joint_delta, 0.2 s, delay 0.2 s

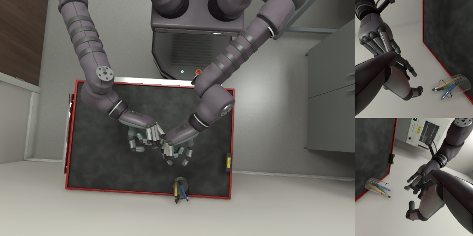R joints 45 36 74 82 1 32 -132, 761 -150 235, 92 25 -31, -25 97 4, 9, tips 16 24 121, 16 60 122, 7 35 80, -9 32 70, -22 32 62. L joints -10 34 24 86 -51 7 -51, 789 -57 207, 88 0 -47, -1 100 -3, 17, tips 16 -18 140, 15 -65 141, 7 -35 80, -9 -32 70, -22 -31 63. Torso joints 475. Camera 718 -56 1011, -9 -1 -100, -6 100 -1

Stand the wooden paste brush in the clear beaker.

R497499497501499496503501t500500500i500501501m500500500r500500500l500500500 L490495491504500499506501t499500500i500499500m499501500r500500500l500500500
